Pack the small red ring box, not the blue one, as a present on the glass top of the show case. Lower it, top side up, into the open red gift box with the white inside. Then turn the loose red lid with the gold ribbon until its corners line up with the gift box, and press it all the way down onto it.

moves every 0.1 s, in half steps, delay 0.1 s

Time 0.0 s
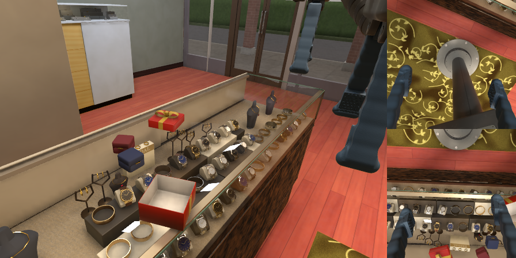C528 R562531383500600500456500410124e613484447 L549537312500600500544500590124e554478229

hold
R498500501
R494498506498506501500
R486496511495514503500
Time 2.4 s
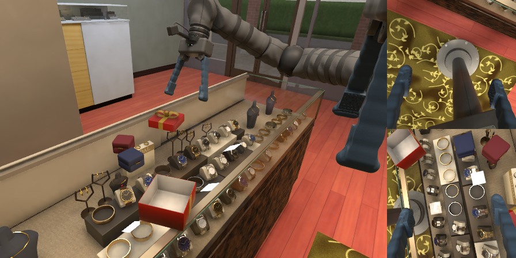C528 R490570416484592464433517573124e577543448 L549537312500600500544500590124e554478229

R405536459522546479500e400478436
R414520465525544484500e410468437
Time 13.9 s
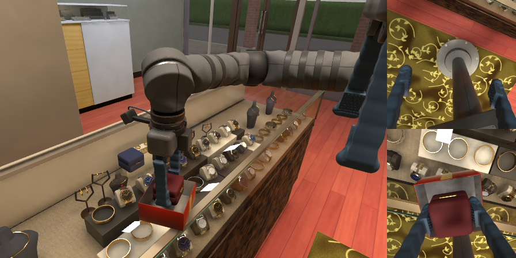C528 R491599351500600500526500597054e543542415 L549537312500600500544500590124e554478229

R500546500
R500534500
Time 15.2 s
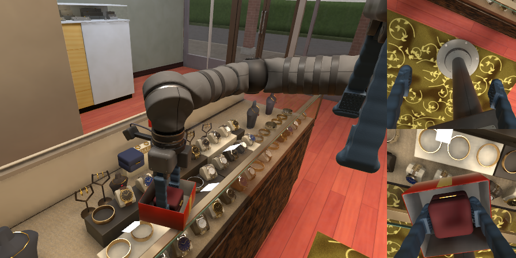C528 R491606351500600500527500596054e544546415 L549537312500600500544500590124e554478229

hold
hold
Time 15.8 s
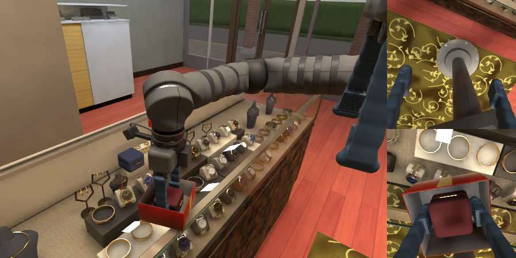C528 R491604351500600500527500596060e544544415 L549537312500600500544500590124e554478229

R499410513e498454508
R495402534
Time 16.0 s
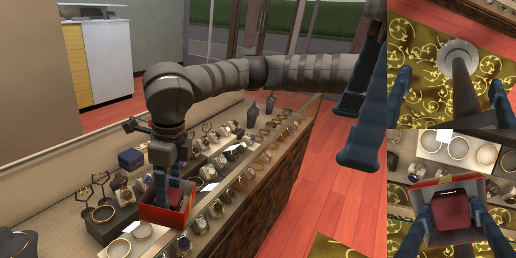C528 R491597351500600500527500596060e543541416 L549537312500600500544500590124e554478229

R493416566501500502500
R488444600502502503500
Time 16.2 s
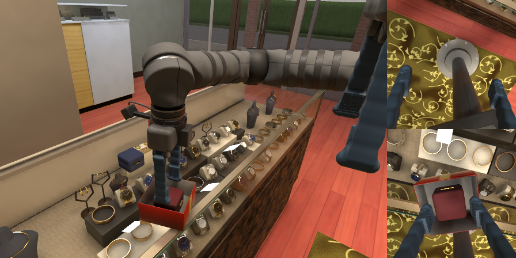C528 R491591354500600500527500596060e545536418 L549537312500600500544500590124e554478229

R487474625500502504500
R486492637500502504500
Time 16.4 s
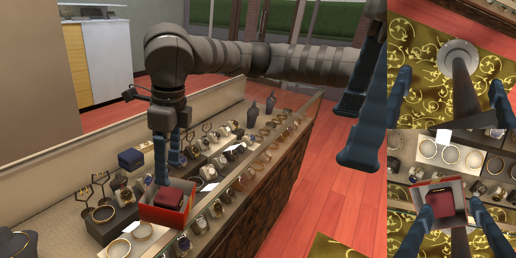C528 R489586365498600500527500596060e548534424 L549537312500600500544500590124e554478229

R483500641502502506500
R483502641503504505500
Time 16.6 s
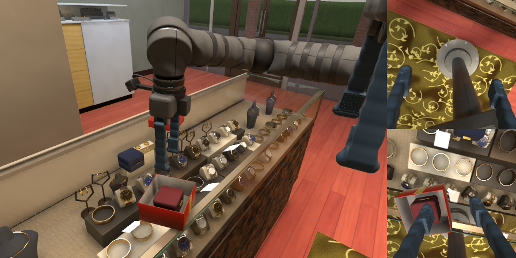C528 R488586377497600500528501596060e553533430 L549537312500600500544500590124e554478229

R483502641503504505500
R486502642503504505500
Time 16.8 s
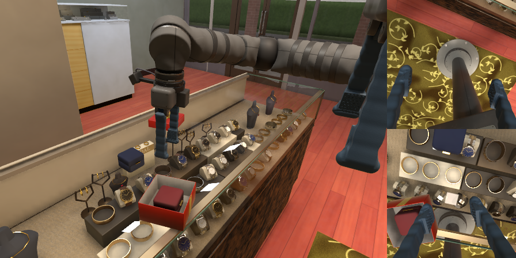C528 R487586385496600501529500596060e558533434 L549537312500600500544500590124e554478229

R484502643
R486502642503502505500
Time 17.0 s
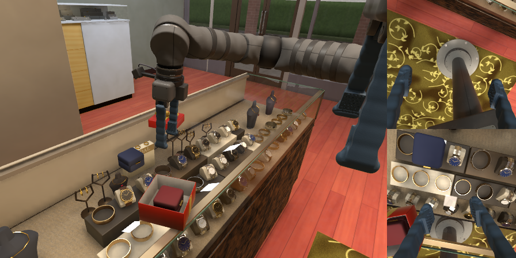C528 R486586397494600501530500596060e562532438 L549537312500600500544500590124e554478229

R483504641503502505500
R483504641502502506500
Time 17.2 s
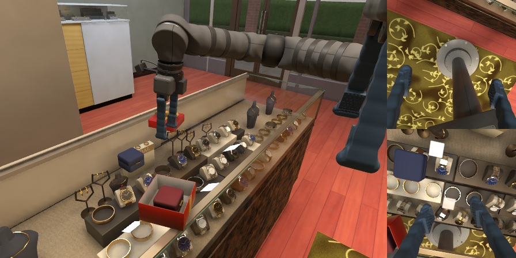C528 R484586411493600502530500595060e565532441 L549537312500600500544500590124e554478229

R483504641502504506500
R486506642503504505500
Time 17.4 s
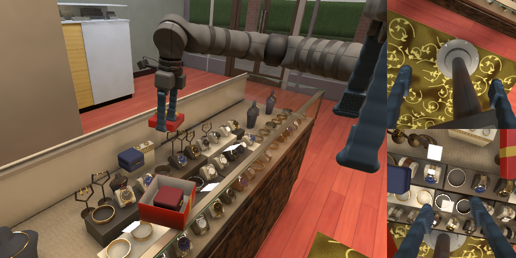C528 R483586420492600502531501595060e568532443 L549537312500600500544500590124e554478229

R486510642504502507500
R485516640503502505500
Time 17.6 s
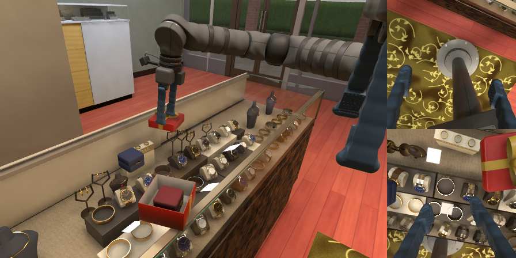C528 R481587435490599503532501595060e570532444 L549537312500600500544500590124e554478229

R486520635503502505500
R486522623
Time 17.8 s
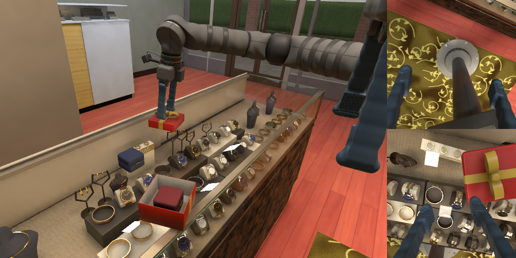C528 R480589446489599503532501595060e570532444 L549537312500600500544500590124e554478229

R489520602503502505500
R491516575
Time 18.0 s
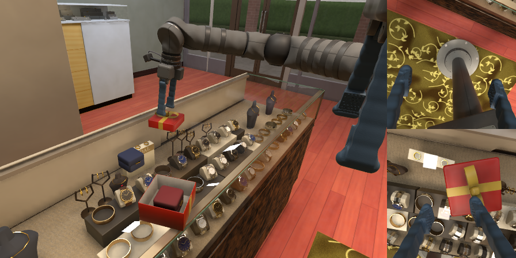C528 R479590454488599503532501595060e569532444 L549537312500600500544500590124e554478229

R494510546
R496504524
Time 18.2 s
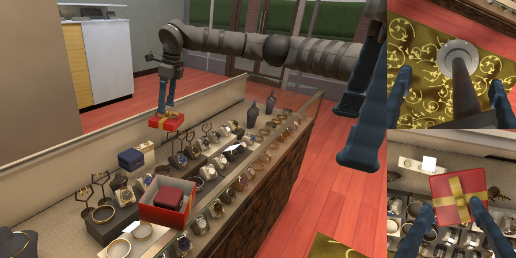C528 R478592460487599504533501594060e569533443 L549537312500600500544500590124e554478229

hold
hold
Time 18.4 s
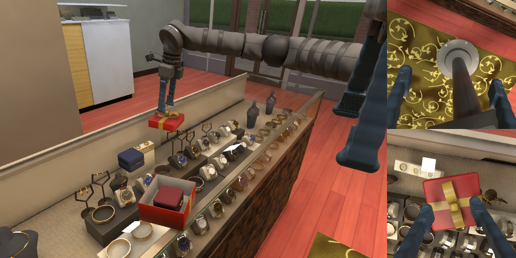C528 R478592461487599504533501594060e568533443 L549537312500600500544500590124e554478229

hold
hold
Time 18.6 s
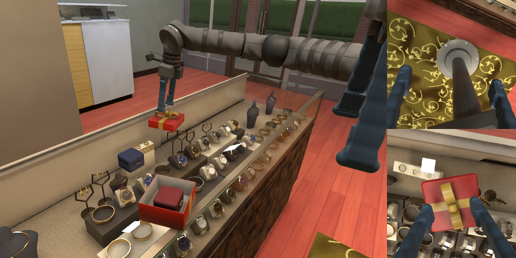C528 R478592462487599504533500594060e568533443 L549537312500600500544500590124e554478229

R500502500500500500540
R500504500500500500540
R500508500500500500540
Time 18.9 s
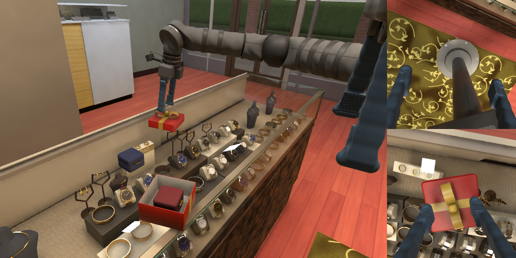C528 R478592462487599504533500594062e568533443 L549537312500600500544500590124e554478229

R500510500500500500540
R500514500500500500540
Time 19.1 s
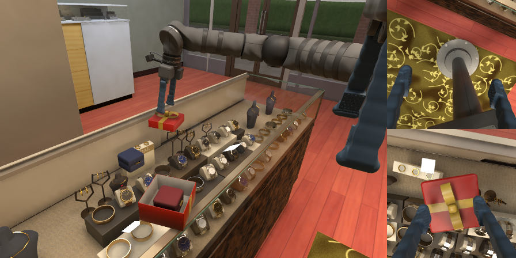C528 R478593462487599504533500594100e568533443 L549537312500600500544500590124e554478229

R500520500500502500527
R498534501
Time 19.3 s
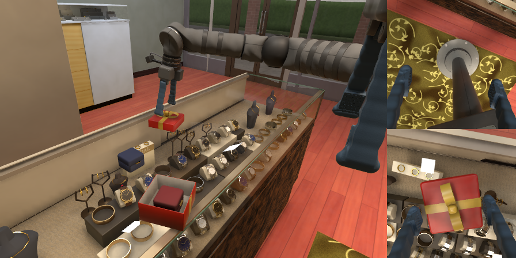C528 R478594462487599505533500594100e568534443 L549537312500600500544500590124e554478229

R498548501
R498556501
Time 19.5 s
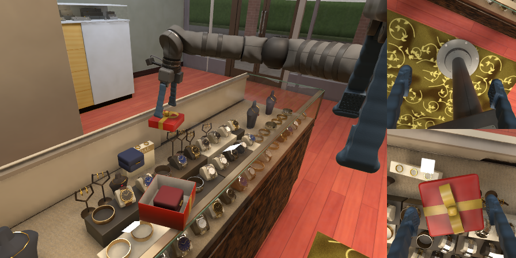C528 R478598462487599505534500594124e568535443 L549537312500600500544500590124e554478229

R498556501
R498546501
